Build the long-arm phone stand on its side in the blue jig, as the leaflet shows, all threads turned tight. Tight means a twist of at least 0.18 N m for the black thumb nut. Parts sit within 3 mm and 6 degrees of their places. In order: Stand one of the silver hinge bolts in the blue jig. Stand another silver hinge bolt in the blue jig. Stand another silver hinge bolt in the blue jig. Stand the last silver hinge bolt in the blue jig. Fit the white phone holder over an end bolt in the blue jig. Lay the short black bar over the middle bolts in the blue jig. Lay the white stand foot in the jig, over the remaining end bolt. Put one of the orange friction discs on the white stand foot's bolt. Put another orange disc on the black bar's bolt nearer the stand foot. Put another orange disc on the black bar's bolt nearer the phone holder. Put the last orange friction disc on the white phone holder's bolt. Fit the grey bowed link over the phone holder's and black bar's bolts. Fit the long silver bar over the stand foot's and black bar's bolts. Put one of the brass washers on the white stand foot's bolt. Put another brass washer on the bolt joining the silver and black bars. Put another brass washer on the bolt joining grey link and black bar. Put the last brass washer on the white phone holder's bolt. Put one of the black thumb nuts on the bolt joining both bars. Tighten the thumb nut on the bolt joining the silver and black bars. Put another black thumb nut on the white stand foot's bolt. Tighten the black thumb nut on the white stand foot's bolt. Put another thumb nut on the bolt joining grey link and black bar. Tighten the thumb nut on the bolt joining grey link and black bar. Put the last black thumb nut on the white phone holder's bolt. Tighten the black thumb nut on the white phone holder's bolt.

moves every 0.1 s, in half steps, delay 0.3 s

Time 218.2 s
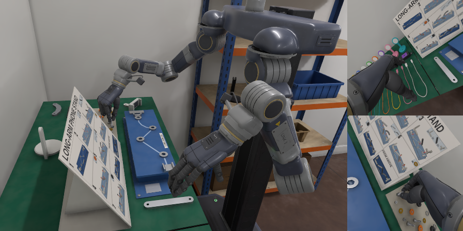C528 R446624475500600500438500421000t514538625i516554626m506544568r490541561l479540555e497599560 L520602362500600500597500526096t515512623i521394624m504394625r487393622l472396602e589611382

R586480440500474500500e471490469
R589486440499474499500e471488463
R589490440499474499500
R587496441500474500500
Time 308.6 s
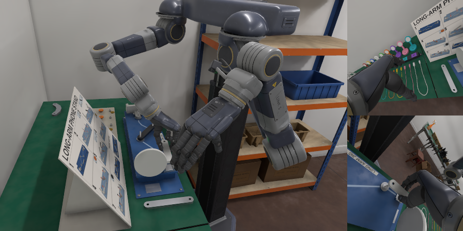C528 R502625427502598478597504525018t518528624i524561626m507560625r490543556l478542551e437567493 L519584363500600500587500550096t515512623i521394624m504394625r487393622l472396602e582596391

R506502500504500501500
R503502500
R501500501501500501500t501534485i497483493
R500500503
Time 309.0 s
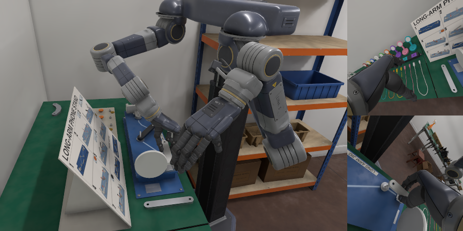C528 R503626427501598482597504525018t517528624i524561625m507560625r490543556l478542551e438567491 L519584363500600500587500550096t515512623i521394624m504394625r487393622l472396602e582596391

hold
hold
hold
hold
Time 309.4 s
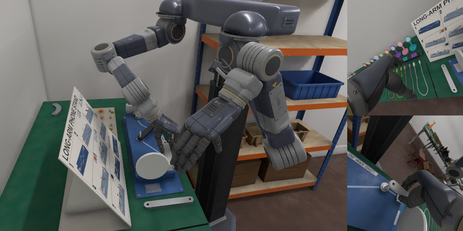C528 R503627427501599484597504526018t516528624i523561625m507561625r490543556l478542551e439567490 L519584363500600500587500550096t515512623i521394624m504394625r487393622l472396602e582596391

hold
R502496504
hold
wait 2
R499500504497498500500
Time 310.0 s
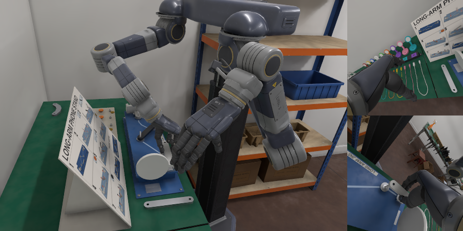C528 R503627427501599483597504526018t516528624i523561625m507561625r490543556l478542551e439567490 L519584363500600500587500550096t515512623i521394624m504394625r487393622l472396602e582596391

R500500506496494499500
R500498506496494499500
R500498503496496499500
R500498503
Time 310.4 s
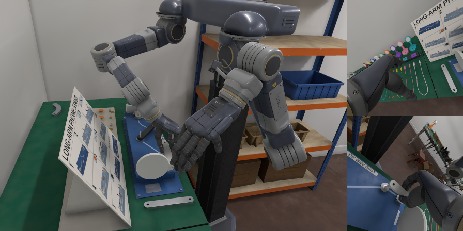C528 R503627427501598483596504527018t516528624i523561625m507561625r490543556l478542551e438568490 L519584363500600500587500550096t515512623i521394624m504394625r487393622l472396602e582596391

R500498503499498501500t501534486m499485492
hold
hold
R500500503497500500500
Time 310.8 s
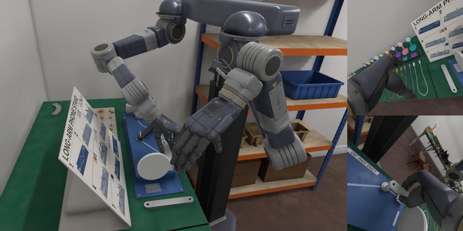C528 R503627427503598481596503529018t516528624i523561625m507561625r490543556l478542551e438568491 L519584363500600500587500550096t515512623i521394624m504394625r487393622l472396602e582596391

R500502503t504534486i498485495m498484492
R502504504497500500500
R502504504
R500504503
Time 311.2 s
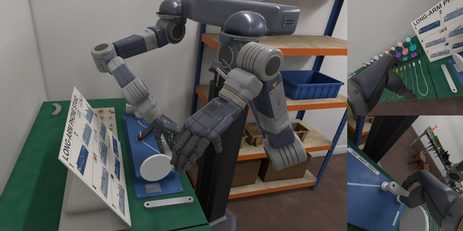C528 R503627427502598481595504530018t513528624i523561625m507562626r490543556l478542551e438568491 L519584363500600500587500550096t515512623i521394624m504394625r487393622l472396602e582596391

R500504503
hold
hold
R500500503
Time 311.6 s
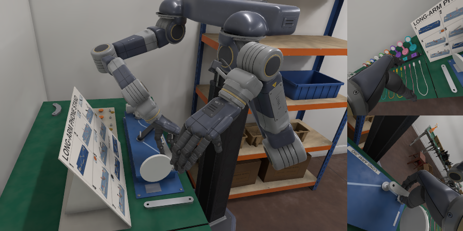C528 R503628427502598480595504530018t513528624i523561625m507562626r490543556l478542551e438569491 L519584363500600500587500550096t515512623i521394624m504394625r487393622l472396602e582596391

hold
hold
Rt506534485m499483491
R503496503
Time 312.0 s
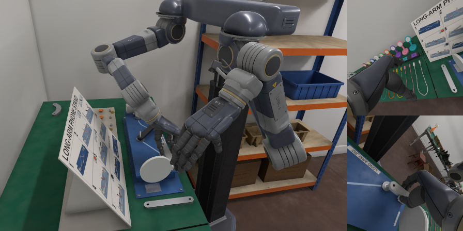C528 R503629427502598480595504530018t513528624i523561625m507562626r490543556l478542551e438569491 L519584363500600500587500550096t515512623i521394624m504394625r487393622l472396602e582596391

R503492503
R501490501
R500490503
R500492503
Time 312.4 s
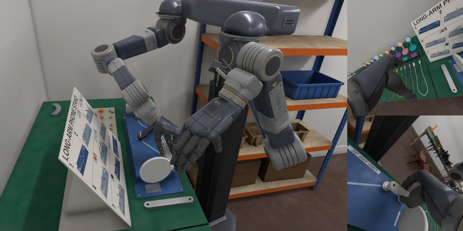C528 R503629427502598480595504530018t514528624i523561625m508562626r490543556l478542551e438569491 L519584363500600500587500550096t515512623i521394624m504394625r487393622l472396602e582596391

R500492503
hold
hold
hold
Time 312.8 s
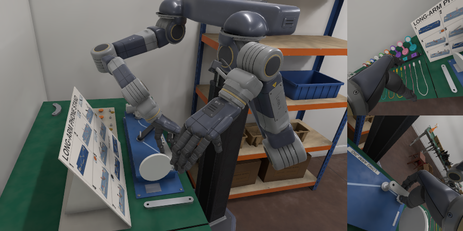C528 R503627427502598480595504530018t515529624i524561625m508562626r490543556l478542551e438568491 L519584363500600500587500550096t515512623i521394624m504394625r487393622l472396602e582596391

R500498503499504499500
R500498503497508497500
R500498503497508497500
R500498503499506499500
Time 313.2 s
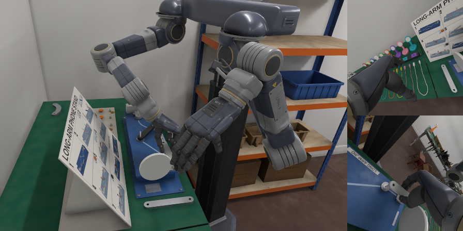C528 R503627427502598480595504530018t515529624i524561625m508562626r490543556l478542551e438568492 L519584363500600500587500550096t515512623i521394624m504394625r487393622l472396602e582596391

R501498501499504499500
hold
hold
hold
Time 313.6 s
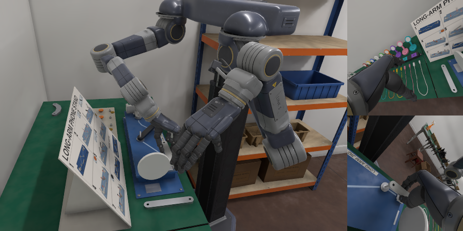C528 R503627427503598479597502525018t515528624i524561625m508562626r490543556l478542551e437569493 L519584363500600500587500550096t515512623i521394624m504394625r487393622l472396602e582596391

R502500504
R502502504
R500504503
R500504503
R500504503
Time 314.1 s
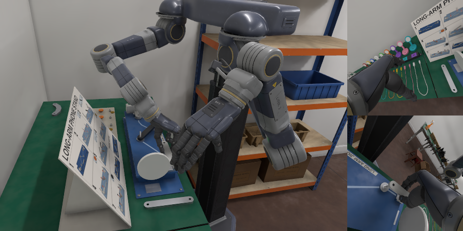C528 R503627427504598479597502524018t515528624i524561625m508562626r490543556l478542551e437569494 L519584363500600500587500550096t515512623i521394624m504394625r487393622l472396602e582596391

R500504503
R500502503
hold
hold
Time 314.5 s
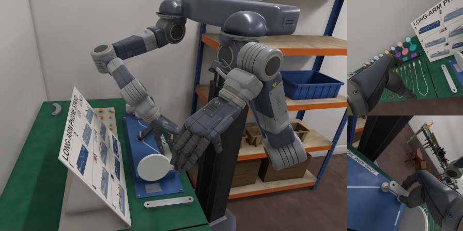C528 R503629427504598479597502524018t515528624i524561625m508562626r490543556l478542551e437570494 L519584363500600500587500550096t515512623i521394624m504394625r487393622l472396602e582596391

R501510501
R501520501
R500524503
R500526503
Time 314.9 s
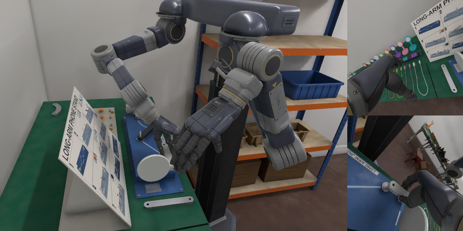C528 R503629427504598479597502524018t515528624i524561625m508562626r490543556l478542551e438570494 L519584363500600500587500550096t515512623i521394624m504394625r487393622l472396602e582596391

R502522504t505534486m497482491
R502516504t504526490i499489496m498486493
Rt501509498i500496499m500495498
Rt500499500i500501500m502501500
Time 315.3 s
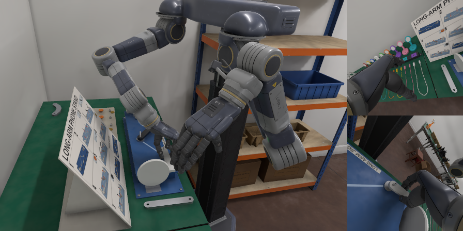C528 R503635427504598479597502524018t515528624i524561625m508562626r490543556l478542551e439573494 L519584363500600500587500550096t515512623i521394624m504394625r487393622l472396602e582596391

Rt500498500i499502500m501503500
Rt500498500i499504500m501504500
Rt500497500i500504500m501504500
R500500503t500491500i500511500m500511500r500498503l500498503
